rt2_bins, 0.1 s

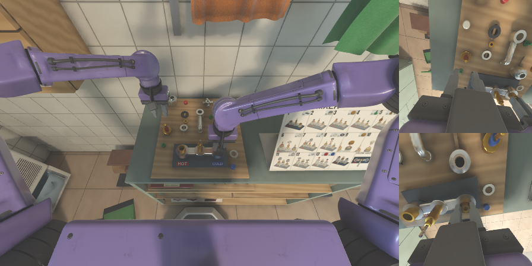R 395 -77 100, 0 0 -100, 0 -100 0, 21. L 515 158 164, 0 0 -100, 0 -100 0, 31. Base. Head 0 57. Camera 120 0 628, 54 0 -84, 0 -100 0

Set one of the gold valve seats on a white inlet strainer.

0 128 128 128 128 128 128 229 128 128 128 128 128 128 170 128 128 128 128 128
